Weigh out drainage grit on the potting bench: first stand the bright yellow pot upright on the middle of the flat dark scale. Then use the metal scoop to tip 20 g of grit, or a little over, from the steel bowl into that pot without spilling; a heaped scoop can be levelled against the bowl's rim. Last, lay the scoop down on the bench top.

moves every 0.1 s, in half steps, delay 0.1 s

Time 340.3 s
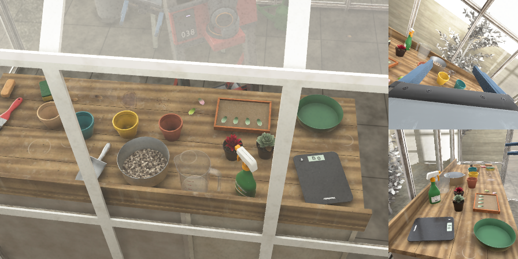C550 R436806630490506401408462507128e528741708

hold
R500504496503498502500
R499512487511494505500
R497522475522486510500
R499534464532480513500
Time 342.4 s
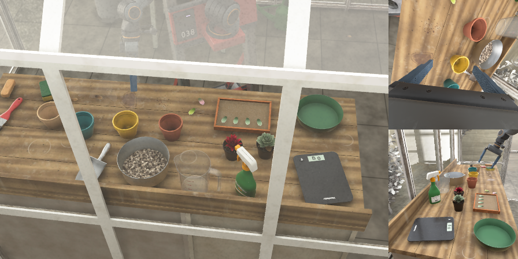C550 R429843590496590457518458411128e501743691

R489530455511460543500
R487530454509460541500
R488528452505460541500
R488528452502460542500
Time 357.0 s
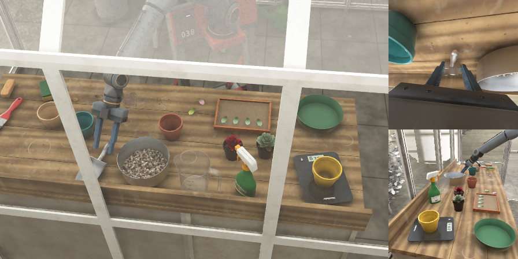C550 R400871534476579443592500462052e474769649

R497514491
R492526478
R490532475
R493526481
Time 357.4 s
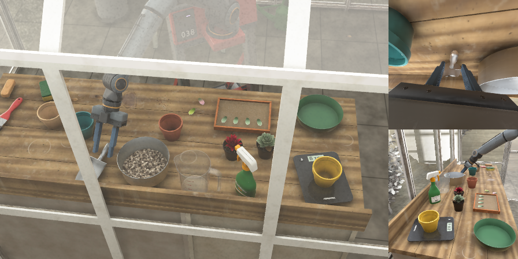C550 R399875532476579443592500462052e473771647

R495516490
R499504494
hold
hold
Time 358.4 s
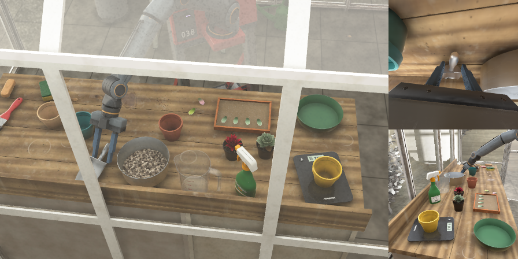C550 R398879529476579443592500462052e471775644

R499506494
R499506494
R499506497
R498506499
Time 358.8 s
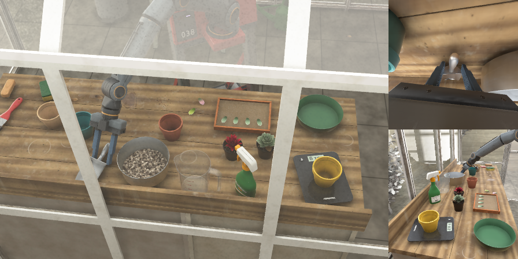C550 R397880528476579443592500462052e470777643

R500506500
R500500500
hold
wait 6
R500498500500498500460
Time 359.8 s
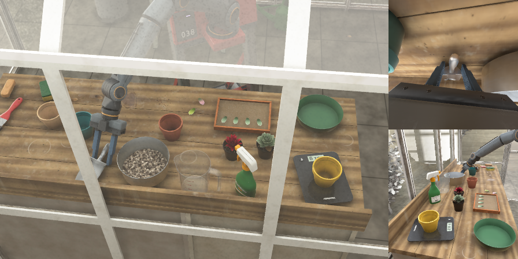C550 R397881528476579443592500462052e470777643

R500498500500498500460
R498498499500500500460
hold
hold
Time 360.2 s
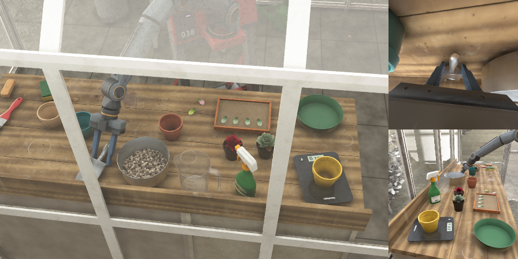C550 R397880528477579443593500462042e470777643

R502500501500500500469
hold
hold
hold
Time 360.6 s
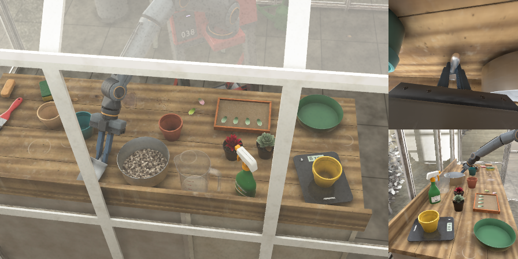C550 R397880528477579443592500462018e470777643

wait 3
R499482502
R500460504502498501500
R499430509502496501500
R501410513503496499500
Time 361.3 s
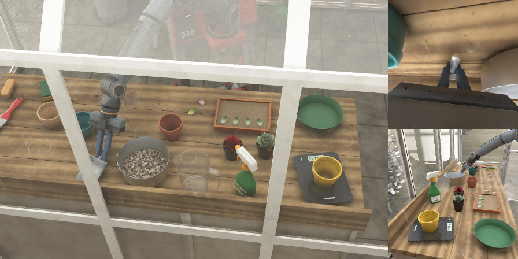C550 R397877528477579443593501463018e471775644

R508396522506492502500
R518400531507486507500
R537416550507474514500
R558438568508464522500
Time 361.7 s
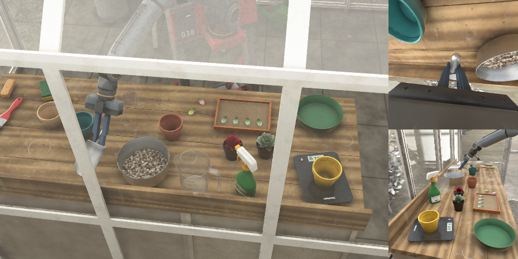C550 R398859532478581445594503467018e475767651

R571456574509454520500
R574466569509448513500
R565472551509448497500
R554474530513450484500
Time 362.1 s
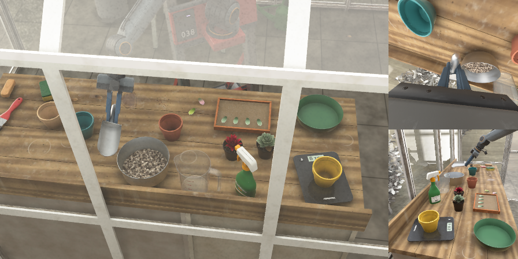C550 R413846547486581443598518501018e485755665

R543478511518450476500
R532476499521454478500
R507474485530460493500
R486472477535466513500
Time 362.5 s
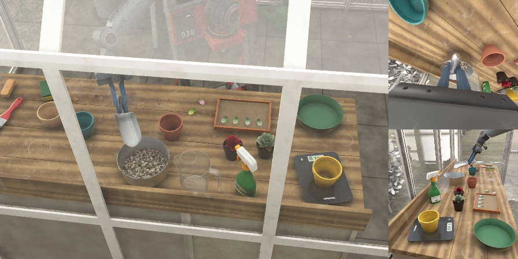C550 R423840551516587454593502538018e479759662

R477474469536470528500
R478474467533472533500
R484474461530472538500
R491480463528472542500
